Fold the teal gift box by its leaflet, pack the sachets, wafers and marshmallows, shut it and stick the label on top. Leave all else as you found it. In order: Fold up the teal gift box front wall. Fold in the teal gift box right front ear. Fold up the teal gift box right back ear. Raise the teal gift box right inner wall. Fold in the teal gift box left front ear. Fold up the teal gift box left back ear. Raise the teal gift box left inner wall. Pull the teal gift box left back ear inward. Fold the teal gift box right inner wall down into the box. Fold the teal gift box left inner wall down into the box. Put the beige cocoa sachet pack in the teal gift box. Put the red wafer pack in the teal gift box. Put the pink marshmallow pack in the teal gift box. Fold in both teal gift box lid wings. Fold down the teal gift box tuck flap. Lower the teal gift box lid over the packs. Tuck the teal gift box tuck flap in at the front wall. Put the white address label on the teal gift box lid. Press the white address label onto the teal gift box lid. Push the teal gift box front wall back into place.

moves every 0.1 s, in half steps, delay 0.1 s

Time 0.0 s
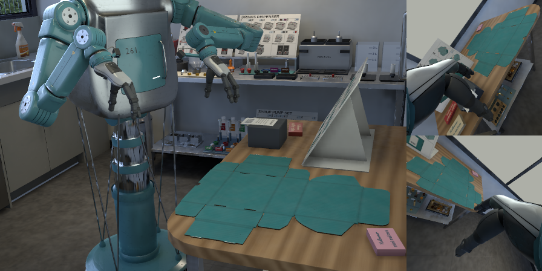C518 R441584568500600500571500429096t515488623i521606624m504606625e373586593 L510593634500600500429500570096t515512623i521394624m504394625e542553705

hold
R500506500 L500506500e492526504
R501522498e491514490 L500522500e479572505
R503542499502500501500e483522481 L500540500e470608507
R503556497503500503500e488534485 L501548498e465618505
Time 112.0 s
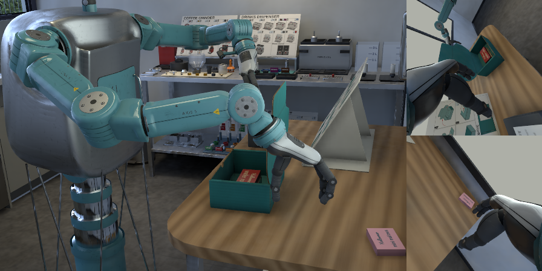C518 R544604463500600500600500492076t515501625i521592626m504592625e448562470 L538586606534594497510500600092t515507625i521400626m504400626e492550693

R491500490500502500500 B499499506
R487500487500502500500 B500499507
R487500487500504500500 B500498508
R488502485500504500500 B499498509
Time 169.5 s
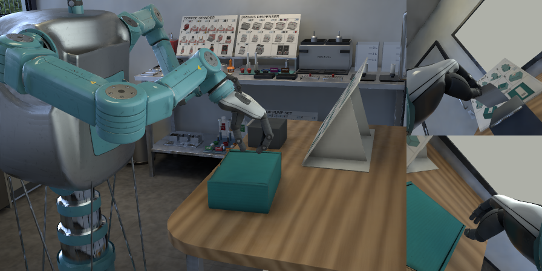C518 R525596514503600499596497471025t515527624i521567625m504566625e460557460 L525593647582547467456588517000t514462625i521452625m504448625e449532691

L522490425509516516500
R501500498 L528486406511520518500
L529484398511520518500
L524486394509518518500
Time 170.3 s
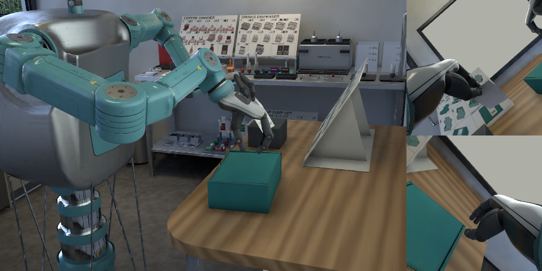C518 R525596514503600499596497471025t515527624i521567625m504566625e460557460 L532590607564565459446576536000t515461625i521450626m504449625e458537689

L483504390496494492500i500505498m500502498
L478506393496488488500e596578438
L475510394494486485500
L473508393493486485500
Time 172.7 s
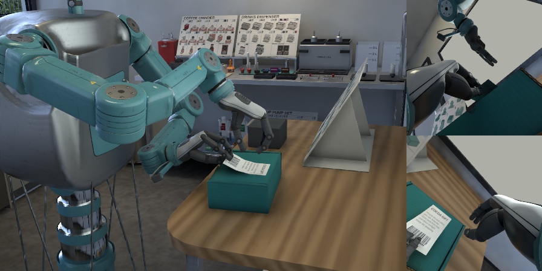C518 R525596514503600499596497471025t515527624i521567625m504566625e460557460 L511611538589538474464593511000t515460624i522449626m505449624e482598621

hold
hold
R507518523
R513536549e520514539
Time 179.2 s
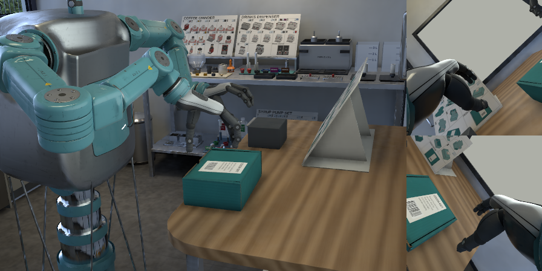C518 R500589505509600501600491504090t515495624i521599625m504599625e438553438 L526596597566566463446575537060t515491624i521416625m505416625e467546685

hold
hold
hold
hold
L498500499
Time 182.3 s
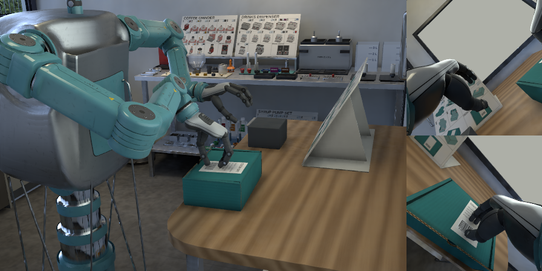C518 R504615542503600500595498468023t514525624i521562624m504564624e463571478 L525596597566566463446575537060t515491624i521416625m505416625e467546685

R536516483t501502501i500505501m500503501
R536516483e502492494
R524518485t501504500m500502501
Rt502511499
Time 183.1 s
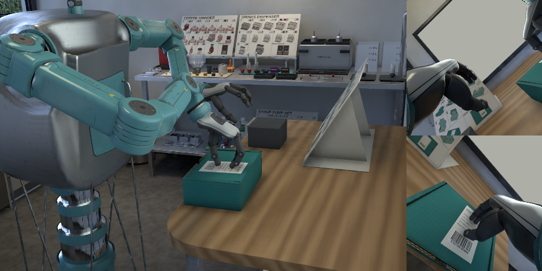C518 R511614540501600501595500468023t516528624i521566625m504566625e464569477 L525596597566566463446575537060t515491624i521416625m505416625e467546685

Rt499498500i501503501m500502501
Rt499494501
Rt499494501
R497508497i500502501
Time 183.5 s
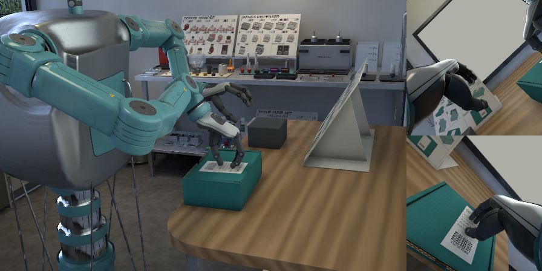C518 R511614540502600500595498468022t516529624i522566625m504566625e464569477 L525596597566566463446575537060t515491624i521416625m505416625e467545685

R491516495498502499500
R499518491496502499500
R513518487
R522512484i499502500
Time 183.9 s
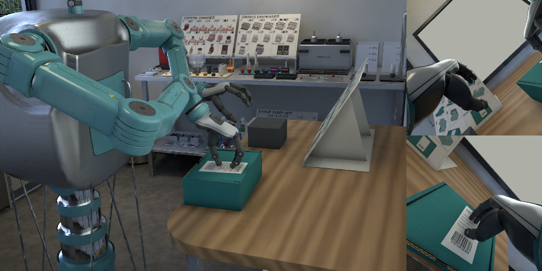C518 R511614539504600500594496468025t516526624i522566626m504567625e463569477 L525596597566566463446575537060t515491624i521416625m505416625e467545685

R525504483
R519484488
R509460493t499503500i500504501m499503500
R492444474501492498500t499494500i500507500m500507500e499468466
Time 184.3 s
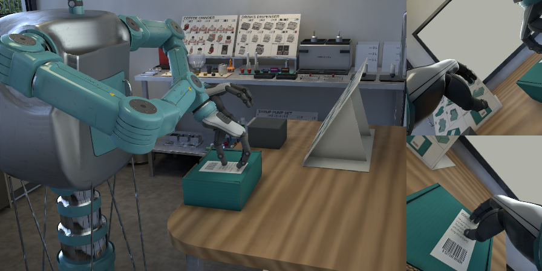C518 R515612537503600499594497467027t515526624i521568626m504567626e464568477 L525596597566566463446575537060t515491624i521416625m505416625e467546685

R478446442499482497500t500488500i500511500m500512500e479464425
R471450418499478497500t500483500i500514500m500516500e460466402
R467452412499476497500t500482500i500516500m500517500e447468397
R467452412499476496500t500481500i500517500m500518500e433466399
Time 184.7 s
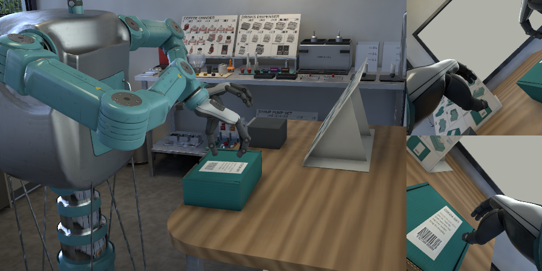C518 R510601524505600499598495479054t515513625i521582626m504582626e460561463 L525596597566566463446575537060t515491624i521416625m505416625e467545685

R467452412499474496500t500484499i500515499m500515499e423460406
R469454419499476497500
R472460429500480500500t500495500
R484474454500488500500m500501500
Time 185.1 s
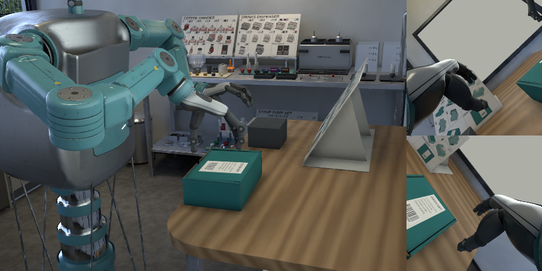C518 R503590506508600500600492498088t515495624i521598625m504599625e444553443 L525596597566566463446575537060t515491624i521416625m505416625e467545685

R494490481
hold
R502500501500500500500
hold
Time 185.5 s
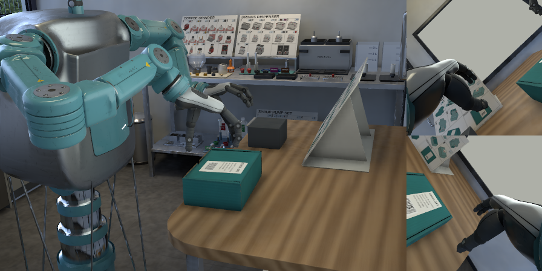C518 R501588502509600500600491501090t515494625i521599625m504599625e437551437 L525596597566566463446575537060t515491624i521416625m505416625e467545685

hold
R495506513499490502500
R488512530499474502500
R483516543499466502500
R482516545499464502500
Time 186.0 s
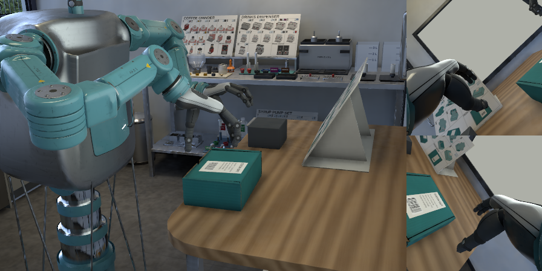C518 R500589505508600500599492510090t515494625i521599625m504599625e437551438 L525596597566566463446575537060t515491624i521416625m505416625e467545685

R484516545497464501500
R484516545499464502500
R484516545499464502500
R483516543499464502500
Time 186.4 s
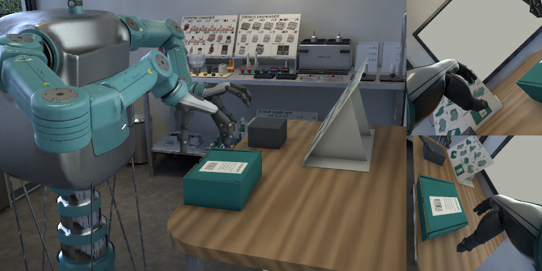C518 R497593515507600501593494537090t515494625i521599625m504599625e439553439 L525596597566566463446575537060t515491624i521416625m505416625e467545685

R482516545499464502500e516498510
R482516545499464504500
R484514545499464504500
R484516545499464502500
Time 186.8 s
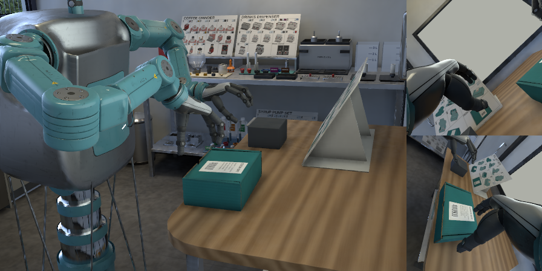C518 R493596525504600501580496560090t515494625i521599625m504599625e443553442 L525596597566566463446575537060t515491624i521416625m505416625e467545685

R482516545499464502500
R483516543499464502500
R484518545499464502500
R483522549499464502500
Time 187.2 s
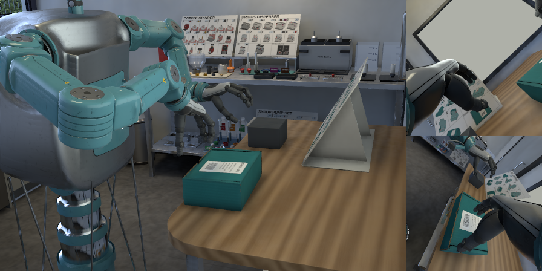C518 R489599534503600501560497580090t515494625i521599625m504599625e448554446 L525596597566566463446575537060t515491624i521416625m505416625e467545685

R484530554499464502500
R486540559499464504500
R491554556497468501500
R494564549497474501500
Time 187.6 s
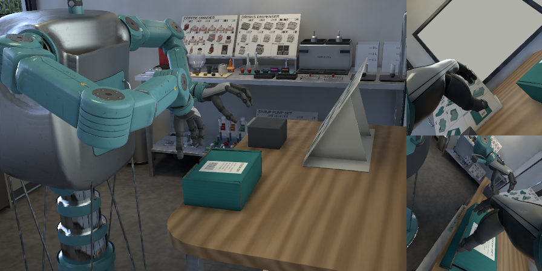C518 R486606546500600501537499593090t515494625i521599625m504599625e455557454 L525596597566566463446575537060t515491624i521416625m505416625e467545685

R498568529500484500500
R506564508e497526514
R515544494
R525520490
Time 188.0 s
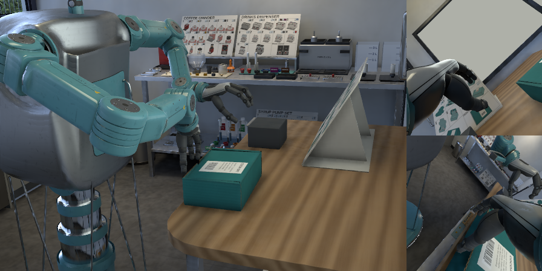C518 R486620553500600500524500597090t515494625i521599625m504599625e458564462 L525596597566566463446575537060t515491624i521416625m505416625e467545685

R531506490
R534500488
R536498487
R536498489
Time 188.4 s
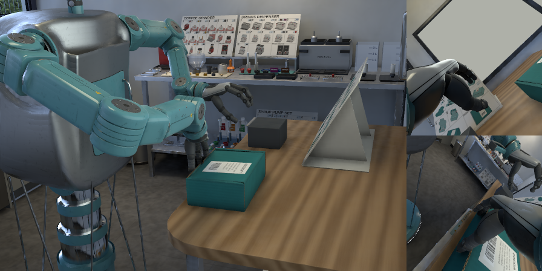C518 R492623550500600500524500597090t515494625i521599625m504599625e458564462 L525596597566566463446575537060t515491624i521416625m505416625e467545685

R534500488
R532500488
R515486494
R489468502
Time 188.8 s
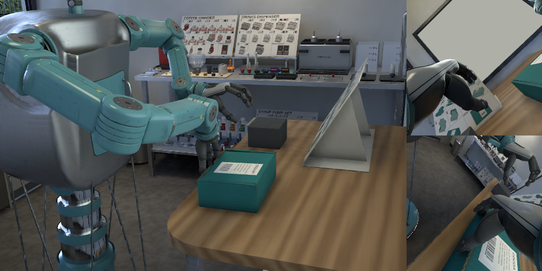C518 R499623548500600500524500597090t515494625i521599625m504599625e459563463 L525596597566566463446575537060t515491624i521416625m505416625e467545685

R480444497
R484420484500502500500
R485420457502512501500e481452451
R482436430504524499500
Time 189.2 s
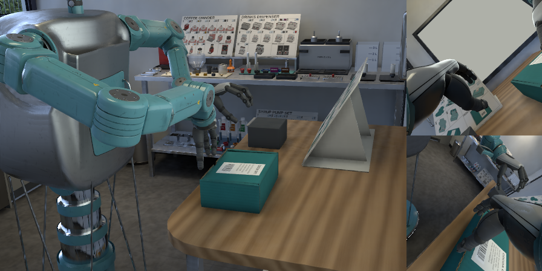C518 R497611546501600500525500597090t515494625i521599625m504599625e459558459 L525596597566566463446575537060t515491624i521416625m505416625e467545685

R478450412504532499500
R476458405505536498500
R474462404505538498500
R474464404505538498500
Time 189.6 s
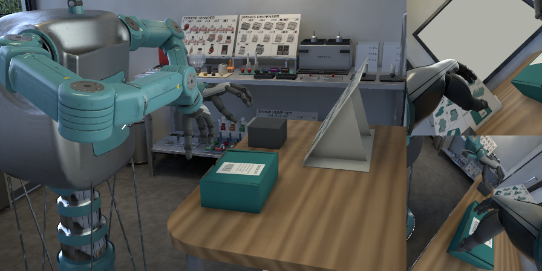C518 R492599529503600503546496589090t515494625i521599625m504599625e445551443 L525596597566566463446575537060t515491624i521416625m505416625e467545685

R478466410504534499500
R481472421504530499500
R486480449503520499500
R495492479
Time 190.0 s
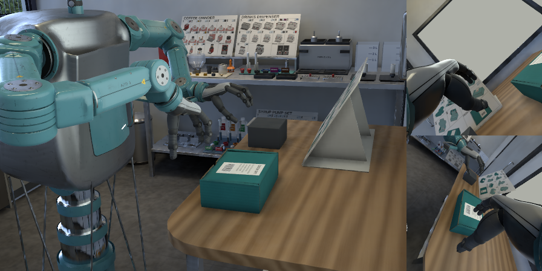C518 R487592510506600506567492574090t515494625i521599625m504599625e425547431 L525596597566566463446575537060t515491624i521416625m505416625e467545685

hold
hold
hold
hold
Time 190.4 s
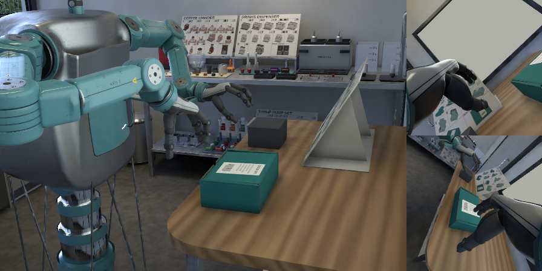C518 R486591507506600506569491571090t515494625i521599625m504599625e422546430 L525596597566566463446575537060t515491624i521416625m505416625e467545685

hold
hold
hold
hold
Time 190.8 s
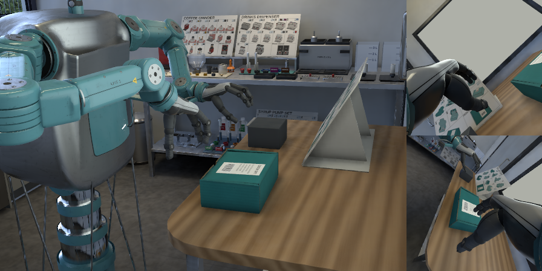C518 R486591507506600506569491571090t515494625i521599625m504599625e422546430 L525596597566566463446575537060t515491624i521416625m505416625e467545685

hold
hold
hold
hold
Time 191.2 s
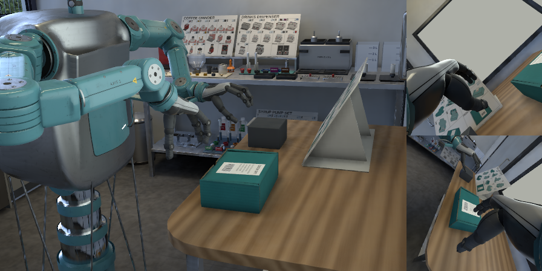C518 R486591507506600506569491571090t515494625i521599625m504599625e422546430 L525596597566566463446575537060t515491624i521416625m505416625e467545685

done
